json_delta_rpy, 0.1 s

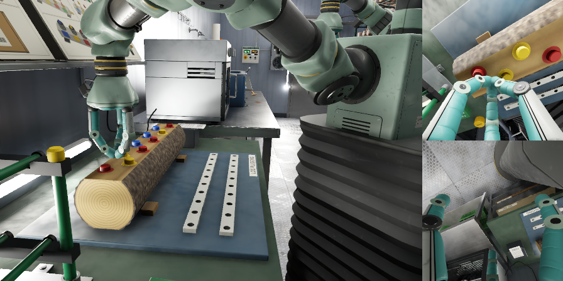R 361 -123 338, 0 0 -100, 0 100 0, 142, tips 0 -82 147, 71 41 147, -71 41 147. L 198 620 148, 0 0 -100, 84 -55 0, 0, tips 0 4 146, 6 -5 146, -6 -5 146. Base. Camera -405 731 331, 85 -46 -26, -47 -88 2

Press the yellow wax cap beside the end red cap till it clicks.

{"left": {"position": {"x": 0.3, "y": -1.6, "z": -3.8}, "grip": 0.17}}
